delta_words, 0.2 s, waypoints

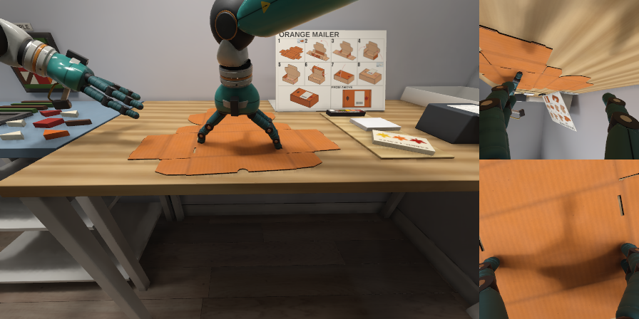R -2 192 382, 3 98 21, 99 0 -10, 126, tips 0 -92 134, 12 92 135, -12 94 133. L -264 107 444, 73 58 37, -45 0 89, 126, tips 0 75 145, 12 -74 147, -12 -74 147. Base. Head 0 32. Camera 997, 0 53 85, 100 0 0

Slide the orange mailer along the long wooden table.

R right 1 down 6 near 37 cw 2t500509506i500495503m500492505 L right 9 down 19 away 27 tipaway 1 ccw 4 tipright 3 B500500500
